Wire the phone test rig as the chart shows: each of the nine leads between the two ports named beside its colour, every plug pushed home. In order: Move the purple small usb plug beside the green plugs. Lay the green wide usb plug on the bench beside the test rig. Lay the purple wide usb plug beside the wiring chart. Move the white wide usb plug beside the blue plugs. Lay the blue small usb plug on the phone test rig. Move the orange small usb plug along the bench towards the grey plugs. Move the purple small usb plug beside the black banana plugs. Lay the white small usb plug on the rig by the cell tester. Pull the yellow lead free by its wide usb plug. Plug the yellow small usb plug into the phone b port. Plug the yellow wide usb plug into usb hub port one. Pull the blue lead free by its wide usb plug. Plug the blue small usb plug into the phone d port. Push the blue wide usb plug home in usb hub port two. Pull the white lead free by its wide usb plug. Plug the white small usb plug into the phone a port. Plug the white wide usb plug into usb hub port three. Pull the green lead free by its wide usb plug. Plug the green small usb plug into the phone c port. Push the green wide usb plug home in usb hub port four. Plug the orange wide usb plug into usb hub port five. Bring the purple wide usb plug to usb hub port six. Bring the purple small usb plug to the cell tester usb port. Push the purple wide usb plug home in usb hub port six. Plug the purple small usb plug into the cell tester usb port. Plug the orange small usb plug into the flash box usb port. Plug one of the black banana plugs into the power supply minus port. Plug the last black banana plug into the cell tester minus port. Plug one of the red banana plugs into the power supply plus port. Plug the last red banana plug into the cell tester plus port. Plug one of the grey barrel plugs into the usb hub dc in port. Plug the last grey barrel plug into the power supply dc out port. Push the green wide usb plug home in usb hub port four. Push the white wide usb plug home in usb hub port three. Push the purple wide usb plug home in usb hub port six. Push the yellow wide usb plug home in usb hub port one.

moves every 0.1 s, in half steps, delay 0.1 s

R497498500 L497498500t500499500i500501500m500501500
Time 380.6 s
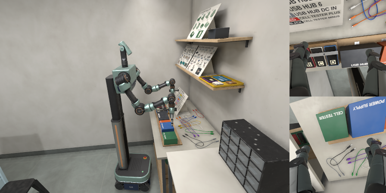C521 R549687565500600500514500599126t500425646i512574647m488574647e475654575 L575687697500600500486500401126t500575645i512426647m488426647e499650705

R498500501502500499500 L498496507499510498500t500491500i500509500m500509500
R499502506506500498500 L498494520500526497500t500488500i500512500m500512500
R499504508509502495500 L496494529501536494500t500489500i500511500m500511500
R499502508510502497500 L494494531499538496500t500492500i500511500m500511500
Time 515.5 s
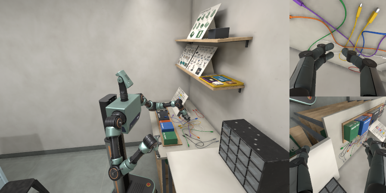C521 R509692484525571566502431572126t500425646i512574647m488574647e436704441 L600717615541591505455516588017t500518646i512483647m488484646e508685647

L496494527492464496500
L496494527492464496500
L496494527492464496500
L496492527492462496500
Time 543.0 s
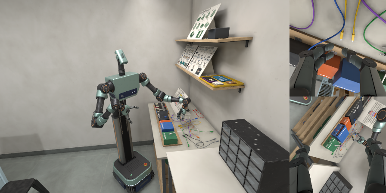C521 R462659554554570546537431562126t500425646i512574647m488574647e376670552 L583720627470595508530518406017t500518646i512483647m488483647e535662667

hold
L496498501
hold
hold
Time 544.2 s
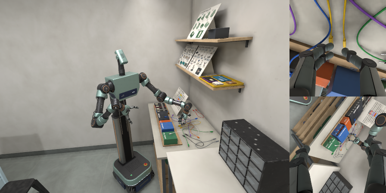C521 R462659554554571546537431562126t500425646i512574647m488574647e376670552 L585733621470595510525518405017t500518646i512483647m488483647e536660656

L492518522
L495508525
L496506524
L495508519
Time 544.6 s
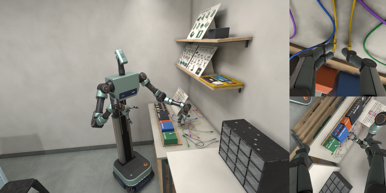C521 R461659554554571546537431562126t500425646i512574647m488574647e376670552 L584737625470595510525518405017t500518646i512483647m488483647e535661658

L496510514
L496516508
L497518503
L497512500
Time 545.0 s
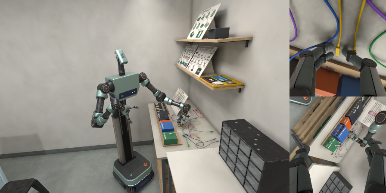C521 R461659554554571546537431562126t500425646i512574647m488574647e376670552 L583740627470595510525518405017t500517646i512483647m488483647e534662660

hold
hold
Lt500503501
hold
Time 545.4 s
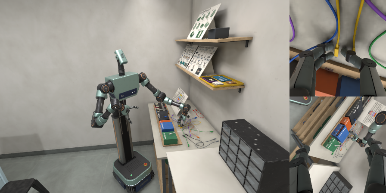C521 R461659554554570546537431562126t500425646i512574647m488574647e376670552 L584740627471595509525517405015t500515645i512483647m488483647e535661659

Lt500504501
L498508507
L499512508500502500500t500505501
Lt500505502
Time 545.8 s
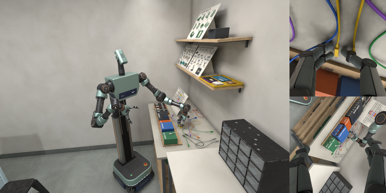C521 R461659554554570546537431562126t500425646i512574647m488574647e376670552 L583740627471595509525517405015t500516644i512483647m488483647e535661659

hold
Lt500506503
hold
Lt500502502i500505499m500504500
L499512508t500499502i500506500m500505500
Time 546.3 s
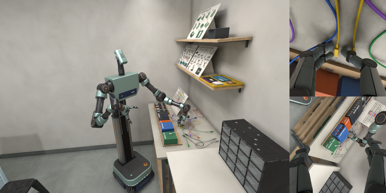C521 R461659554554570546537431562126t500425646i512574647m488574647e376670552 L584740627471595509524516404015t500515644i512483647m488483647e535661659

Lt500498501m500505500
Lt500498501i500505500m500505500
Lt500497501i500506499m500505500
L498514510t500500501i500506500m500505500
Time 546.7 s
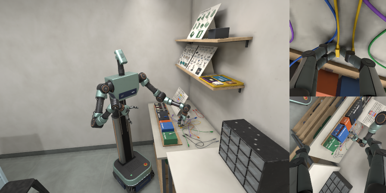C521 R461659554554570546537431562126t500425646i512574647m488574647e376670552 L584740626471595509524516404008t500513644i512488647m488488647e535661659

Lt500501500i500502499m500501499
Lt500497499i500505498m500505498
Lt500491497i500508497m500508497
Lt500485495i500513495m500513495
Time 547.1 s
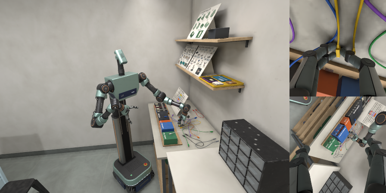C521 R461659554554570546537431562126t500425646i512574647m488574647e376670552 L584741627471595509525516404006t500513644i512489647m488490647e535661658

Lt500483492i500516493m500515493
Lt500483492
hold
hold
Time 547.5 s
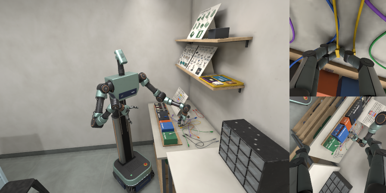C521 R461659554554570546537431562126t500425646i512574647m488574647e376670552 L584741627471595509525517405003t500510644i512490646m488491647e535661658

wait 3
L498510507
hold
L498506507
L498504507
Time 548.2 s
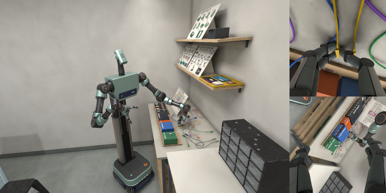C521 R461659554554570546537431562126t500425646i512574647m488574647e376670552 L584741627471595509525517405003t500510644i512490646m488491647e535661658

L498498507
L497492505
L497484503
L497478503t500489495i500511496m500511495
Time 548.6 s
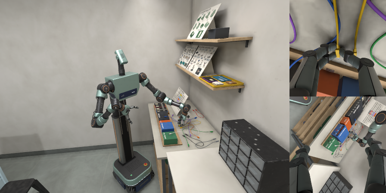C521 R462659554554571546537431562126t500425646i512574647m488574647e376670552 L584740627471595510525517405003t500510644i512490646m488491647e534662660

L497470503
L499464498
L504452489502504496500
L507444484502510493500
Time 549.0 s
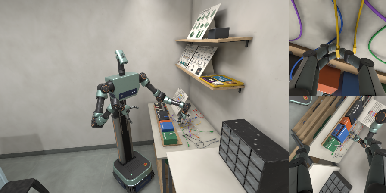C521 R461658554554571546537431562126t500425646i512574647m488574647e376670552 L584735627471595510525517405003t500511644i512490647m488491647e534662662

L515434487504518486500
L524432501506526482500
L529436510509530480500
L530444514511530478500
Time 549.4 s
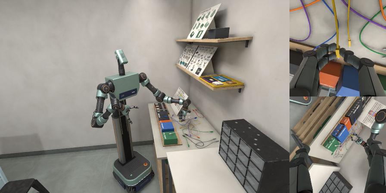C521 R462659554554571546537431562126t500425646i512574647m488574647e376670552 L588722625482597515514518403003t500511644i512490647m488491647e534663663

L531454516511530478500t500488495i500512495
L531458516513530478500t500489495i500511495
L533464517517530480500
L533466517517530480500
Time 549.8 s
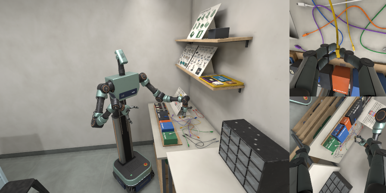C521 R462659554554571546537431562126t500425646i512574647m488574647e376670552 L595712628501597525496525403003t500511644i512490647m488491647e533663664

L534466519519528482500
L535468520520528483500
L538468518521528485500
L541464518524526485500
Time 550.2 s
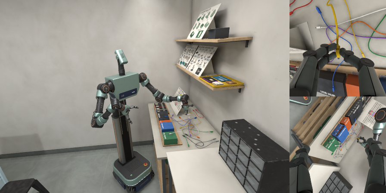C521 R461659554554571546537431562126t500425646i512574647m488574647e376670552 L603705632520591536480539410003t500511644i512490647m488491646e532664663

L548460517527526488500
L552460516529524491500
L560458515530524493500
L562456516530522496500t500488494i500512495
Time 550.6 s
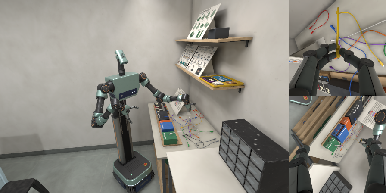C521 R461659554554571546537431562126t500425646i512574647m488574647e376670552 L614697636535581547468557424003t500511644i512490647m488491646e533662660

L562458516529518497500
L557460515527516498500t500486493i500513494m500513494
L550460513524514501500t500484493i500515494m500514494
L545460510524512501500t500486493i500513494m500513494
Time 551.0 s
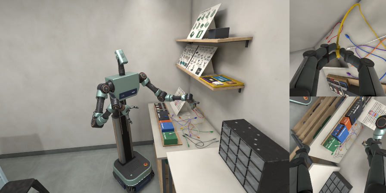C521 R462659554554571546537431562126t500425646i512574647m488574647e376670552 L627689639543570557460572443003t500511644i512490646m488491646e538656653

L535462507521512501500t500489495i500511495m500510495
L528464505518510500500m500510496
L518468506517508499500
L511470504516508500500
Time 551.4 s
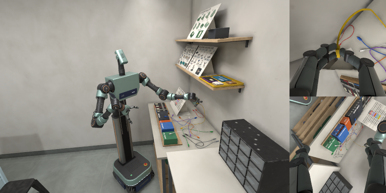C521 R462659554554571546537431562126t500425646i512574647m488574647e376670552 L636681641547561564455579458003t500511644i512491647m488491646e542650648

L507474502514508501500
L504476502510506499500
L501482502507504499500
L498488501504502499500
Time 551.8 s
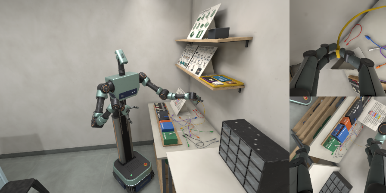C521 R462659554554571546537431562126t500425646i512574647m488574647e376670552 L638675641550554567453583469003t500511644i512491647m488491647e542649646

L498490501504502499500
hold
hold
hold
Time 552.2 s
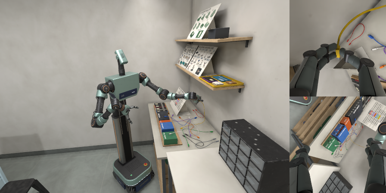C521 R462659554554571546537431562126t500425646i512574647m488574647e376670552 L639674641552552568453584472003t500511644i512491647m488491647e542649646

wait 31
L497494500
L497488497
L497480497504502499500
L499476498507504499500
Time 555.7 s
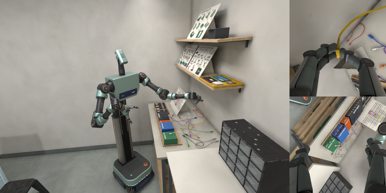C521 R462659554554571546537431562126t500425646i512574647m488574647e376670552 L639673641552552568453584472003t500511644i512491646m488491647e542649646

L500472500510506499500
L502466499512508498500
L502460499516508497500
L502454496517510499500
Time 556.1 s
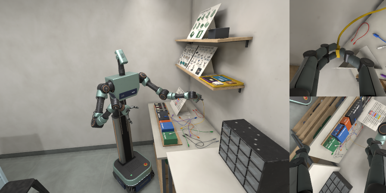C521 R462659554554571546537431562126t500425646i512574647m488574647e376670552 L639667640555547569452585480003t500511644i512491646m488491647e542649645

L502446493519510497500
L502442493520512496500
L502438493522514495500
L501432492525516495500
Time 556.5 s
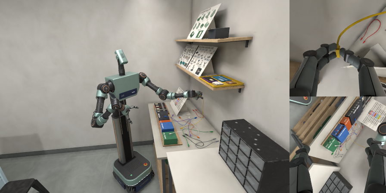C521 R462659554554571546537431562126t500425646i512574647m488574647e376670552 L640657639561537570453588495003t500511644i512491646m488491647e541649644

L501428489529516494500
L501426486530518493500
L500434487530518493500
L498444488529516494500
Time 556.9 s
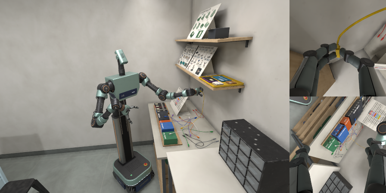C521 R462659554554571546537431562126t500425646i512574647m488574647e376670552 L641642636570521568457588518003t500511644i512491646m488491647e540651644

L497458490527514495500
L495468491525514495500
L486478493522512495500
L479480494520510496500
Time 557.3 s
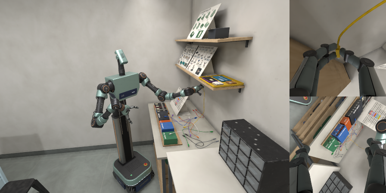C521 R462659554554571546537431562126t500425646i512574647m488574647e376670552 L641633633578505562463584540003t500511644i512491646m488491647e538654646

L474484493517510499500
L474486493514508498500
L472490495512506498500
L476492496510504499500
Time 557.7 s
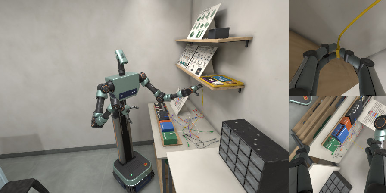C521 R461659554554571546537431562126t500425646i512574647m488574647e376670552 L637629631582496557467578553003t500511644i512491646m488491647e534659650

L480494498507504499500
L486494499506502498500
L492496499
hold
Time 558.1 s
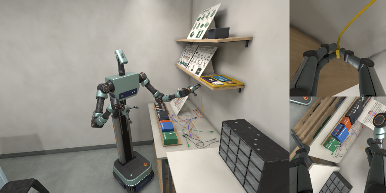C521 R461659554554571546537431562126t500425646i512574647m488574647e376670552 L633628630584493554469575558003t500511644i512491646m488491647e532662651

hold
hold
hold
hold
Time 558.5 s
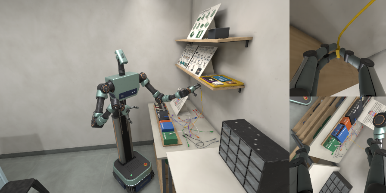C521 R462659554554570546537431562126t500425646i512574647m488574647e376670552 L633628630584492554469575558003t500511644i512491646m488491647e531662651

hold
hold
hold
hold
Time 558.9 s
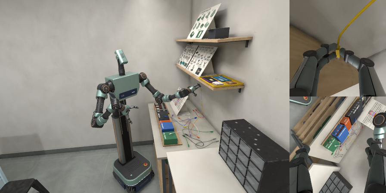C521 R461659554554571546537431562126t500425646i512574647m488574647e376670552 L633628630584492554469575558003t500511644i512491646m488491647e531662651

hold
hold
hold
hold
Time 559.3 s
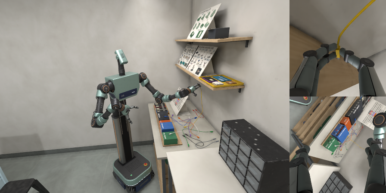C521 R462659554554571546537431562126t500425646i512574647m488574647e376670552 L633628630584492554469575558003t500511644i512491646m488491647e531662651

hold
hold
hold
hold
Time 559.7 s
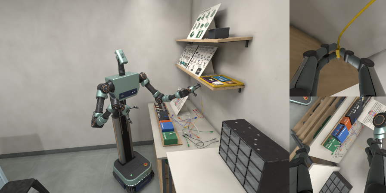C521 R461659554554571546537431562126t500425646i512574647m488574647e376670552 L633628630584492554469575558003t500511644i512491646m488491647e531662651

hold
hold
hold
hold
